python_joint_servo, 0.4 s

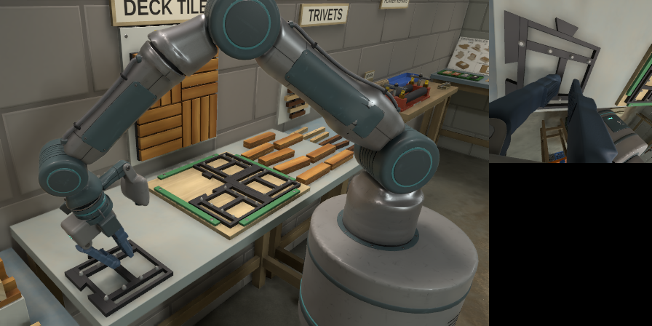R joints -53 48 88 -15 63 -118, 401 404 53, 0 -38 -93, 0 -93 38, 19. Torso joints 196. Base. Camera -194 740 582, 58 -69 -43, -75 -66 5
arm.servo_j([-0.931, 0.834, 1.533, -0.256, 1.102, -2.054])
arm.gripper.move(0.019)
torso.move(0.196)
base.move(0.000, 0.000, 0.000)

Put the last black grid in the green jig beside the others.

arm.servo_j([-0.931, 0.873, 1.541, -0.261, 1.049, -2.049])
